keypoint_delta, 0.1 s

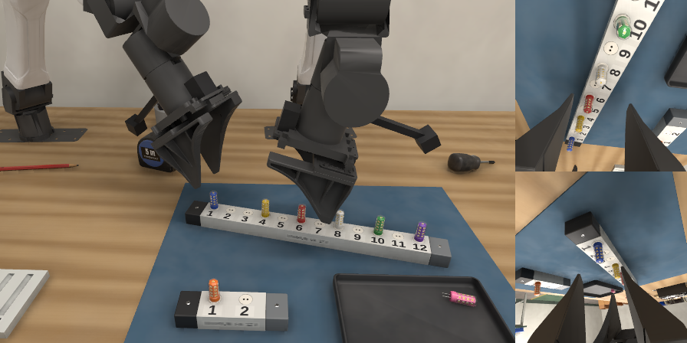R -79 278 479, 52 81 -28, 47 0 88, 44. L 91 288 421, -26 97 4, -12 0 -99, 60. Camera 1154, 0 50 87, 100 0 0

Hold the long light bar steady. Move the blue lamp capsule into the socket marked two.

R503502500496502499498502498 L501504496493500506508501504
